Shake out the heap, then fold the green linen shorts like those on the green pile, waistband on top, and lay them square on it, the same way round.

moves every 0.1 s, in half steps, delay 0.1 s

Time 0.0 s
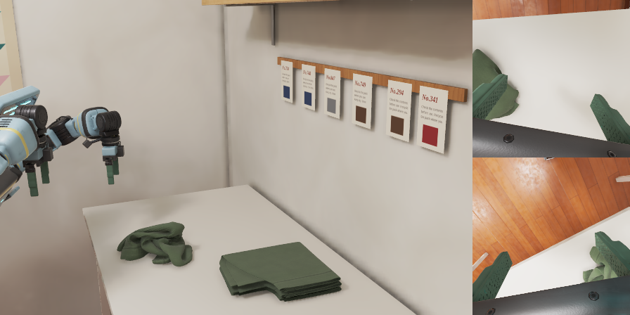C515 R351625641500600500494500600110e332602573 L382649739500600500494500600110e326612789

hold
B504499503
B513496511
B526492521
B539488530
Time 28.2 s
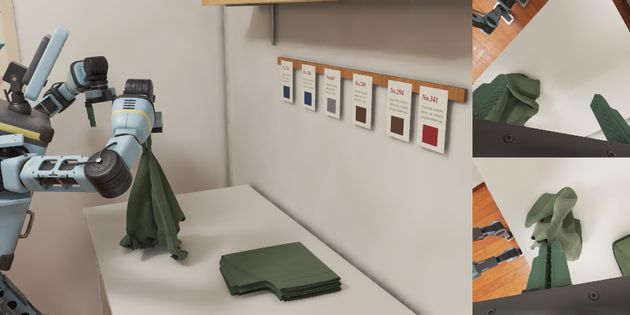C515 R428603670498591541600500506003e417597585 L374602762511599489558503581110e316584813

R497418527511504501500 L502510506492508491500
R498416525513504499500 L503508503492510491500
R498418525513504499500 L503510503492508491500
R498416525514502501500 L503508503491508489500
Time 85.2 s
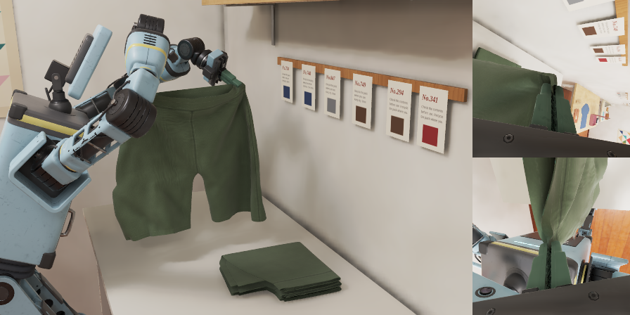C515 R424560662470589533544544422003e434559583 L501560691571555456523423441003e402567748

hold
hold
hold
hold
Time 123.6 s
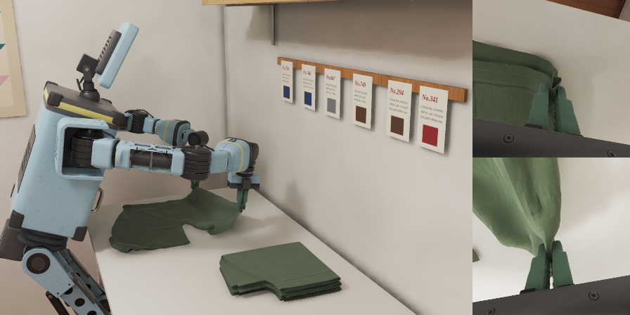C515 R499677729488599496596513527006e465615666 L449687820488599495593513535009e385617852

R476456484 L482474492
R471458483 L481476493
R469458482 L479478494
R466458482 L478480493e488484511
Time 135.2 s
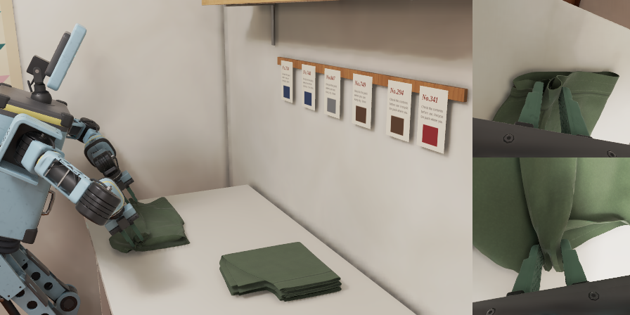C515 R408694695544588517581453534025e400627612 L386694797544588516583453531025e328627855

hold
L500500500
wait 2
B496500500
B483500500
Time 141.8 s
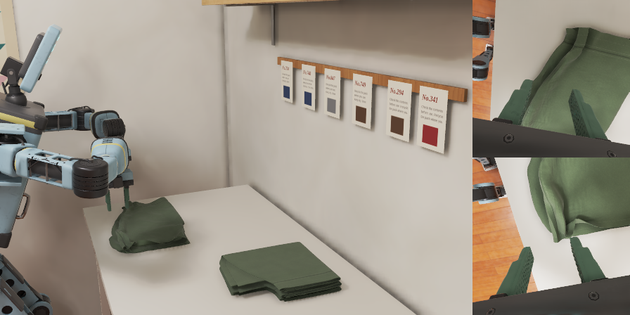C515 R394663696500600500592500538049e395611619 L377663776500600500594500535049e332611838

R504540483500498500500 L509536537
R506548479500496500495 L510544547
R504552478500494500500 L511548555
R506550479500496500497 L512548553
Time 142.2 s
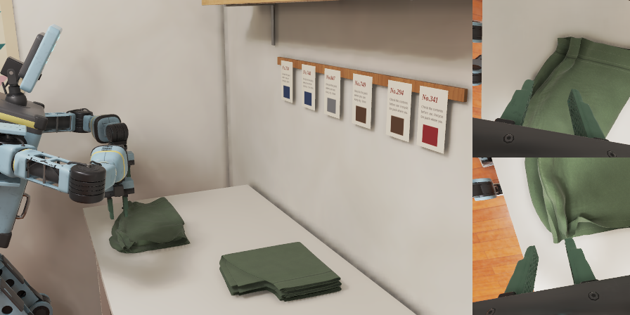C515 R395671693500600500591500541036e393614616 L379670783500600500594500535046e327614841

R504542483 L510538542503498500500
R504530486500498500500 L507528529501498502497
R501514492 L503514516500500500500
R500504497
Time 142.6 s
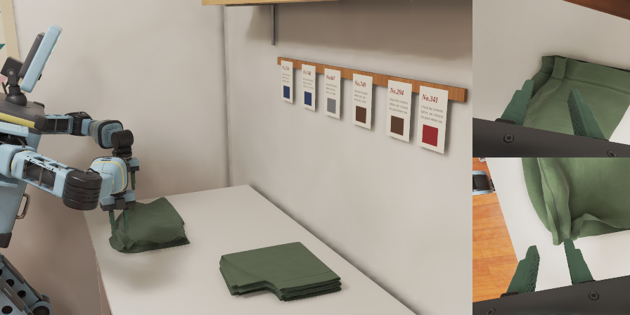C515 R396680689500600500590500543033e390617612 L382679793499600500593501536043e324617843

hold
hold
hold
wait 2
R502506499500500500496 L503508503500500500497
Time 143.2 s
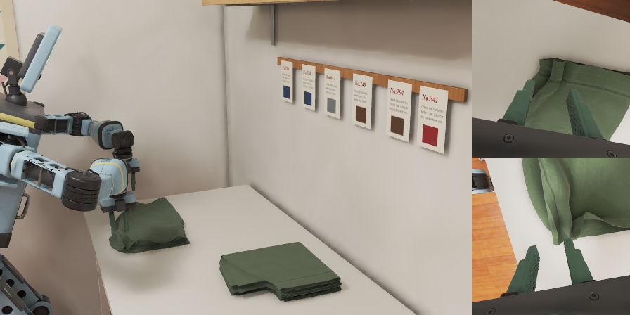C515 R396681689500600500590500543033e390617612 L382679793500600500594500535043e323617843

R504514499500500500491 L504518507500500500493
R507522496 L504528510
R507528496 L503532513e496506501
R506532495 L504536510
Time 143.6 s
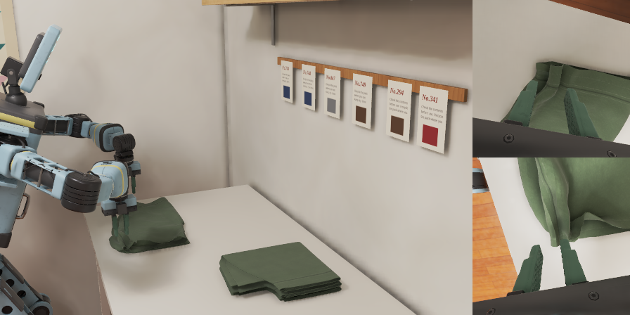C515 R397684688500600500590500543024e390618612 L382684795499600500594500535036e323619843

R505534496 L504536507
R502538499 L501538502
R500536500502498499497 L501534502
R500530500e501506504 L501528502
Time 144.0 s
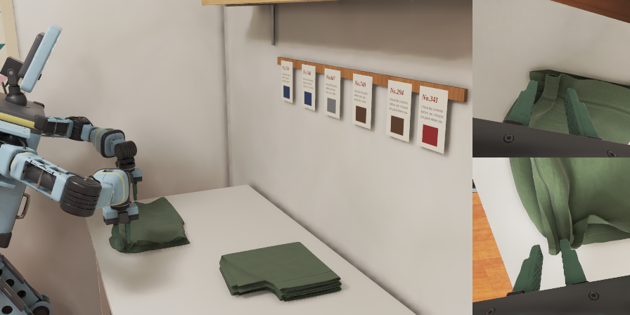C515 R398692688500600500590500543024e389621612 L383692796499600500594500535036e323622842

R500522500500500500500 L500520500
R500510500 L500510500
hold
hold
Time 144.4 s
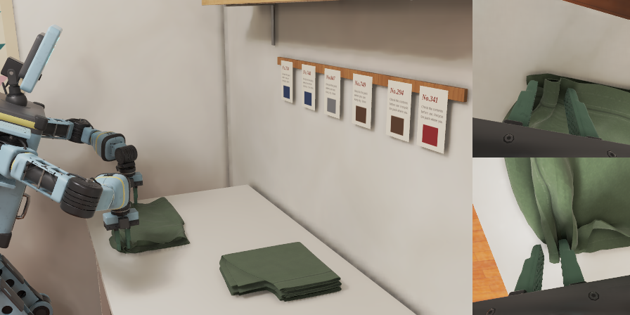C515 R397696688500600500590500544021e389623613 L383695796500600500594500535036e323624842

R500500500
hold
hold
R500500500500500500479 L500500500500500500464
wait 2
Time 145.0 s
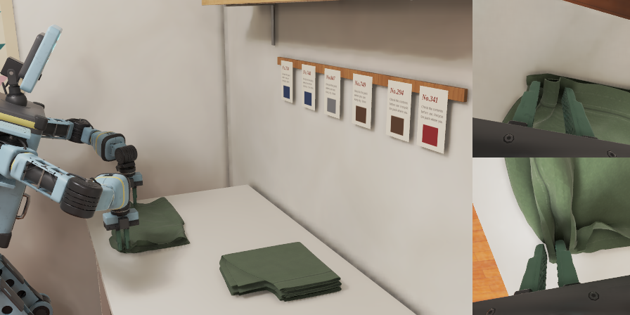C515 R397696688500600500590500544007e389623613 L383695796500600500594500535023e323624842

hold
hold
hold
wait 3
R497498497500502497500 L497498500500500494500
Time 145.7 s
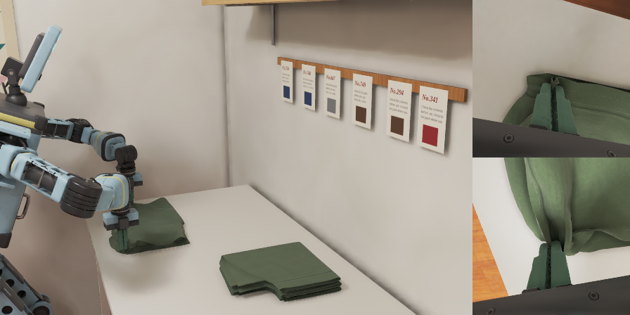C515 R397696688500600500590500544003e389623613 L383695796500600500594500535004e323624842

R493494495502502493500 L496496498504500489500
R486492493502504490500 L495496497507500483500
R485492492504504489500 L492496497508500479500
R485492492505504488500 L490496498509500476500
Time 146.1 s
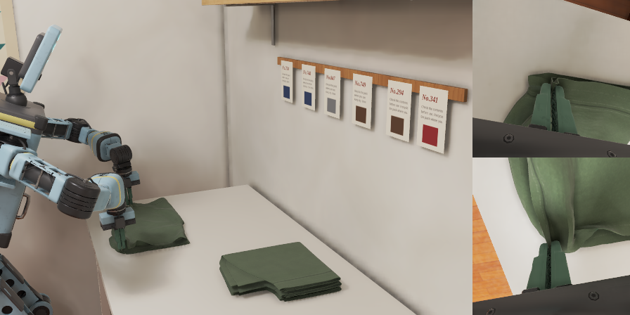C515 R395695687506600502591494541003e388622611 L382695796509599504593490535004e320624843

R485494492505504488500 L492496497509502476500
R485498492504502486500 L493498498508500479500
R486502493504502486500 L495500497508500479500
R488504495505502488500 L495502497509500476500e484504506
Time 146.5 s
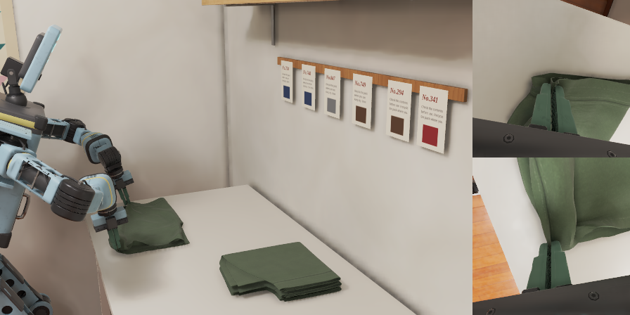C515 R392694685516599505590483539003e385622607 L380694795526596510590472534003e316625846

R486504493505502488500 L495502497509500476500
R486506493505502488500 L493504495509500476500
R488510495504500489500 L493506498510500478500
R492508497503500492500 L496506498508500482500
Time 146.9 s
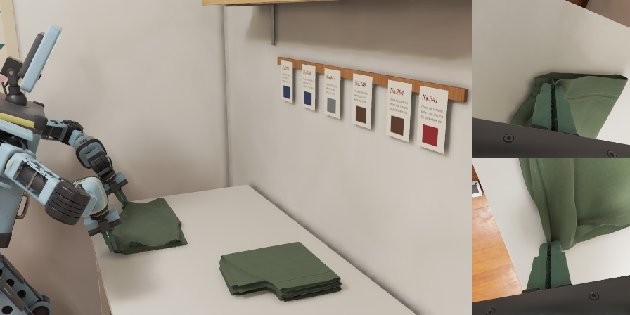C515 R389695684525596509589474537003e382623604 L379695794543589516583454531003e312627847

R493506498503500492500 L499504498504500486500
hold
hold
L500500500
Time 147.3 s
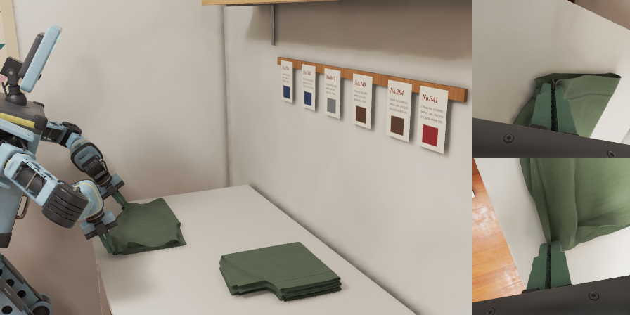C515 R388696683529595510588469537003e381625603 L379695794550585518579447530003e310629847

hold
R500500500500500500515 L499500498500500500514
hold
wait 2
R500498500500500503500 L500498500
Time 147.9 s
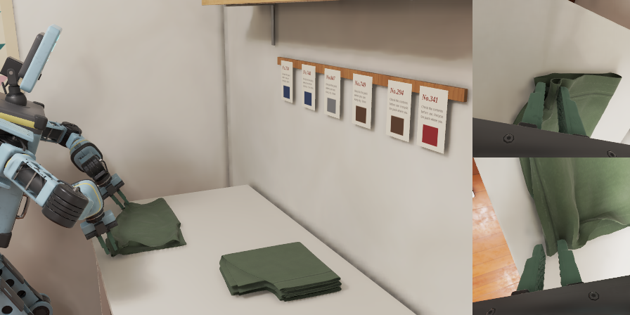C515 R388696683529595510588469537018e381625603 L378695794550585518579447530017e310629847

R495484497497500508500 L492484497498500504500
R490464495495500512508 L483466493498500510509
R489450496496500514500 L483452493498502513500
R490446501496498514506 L488450495498504515507
